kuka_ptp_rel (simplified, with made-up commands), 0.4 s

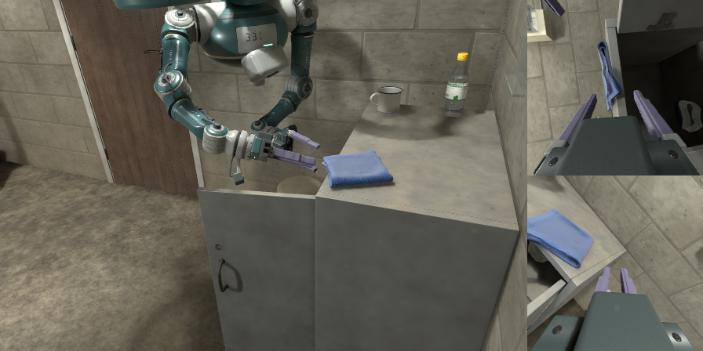R joints 53 24 -66 48 -35 39 45, 516 -31 1013, 46 84 -27, 77 -23 59, 19. L joints 1 0 -68 69 -81 -90 21, 315 88 907, 90 42 -14, -12 -5 -99, 70. Torso joints 659. Camera 1237 -397 1435, -82 29 -49, 36 93 -7

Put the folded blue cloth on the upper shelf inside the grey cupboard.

R: PTP_REL {A1 0.03, A2 -0.02, A3 0.00, A4 -0.07, A5 0.00, A6 0.04, A7 -0.01}
L: PTP_REL {A1 1.44, A2 -1.58, A3 -0.04, A4 -5.55, A5 -1.33, A6 -0.55, A7 3.73}
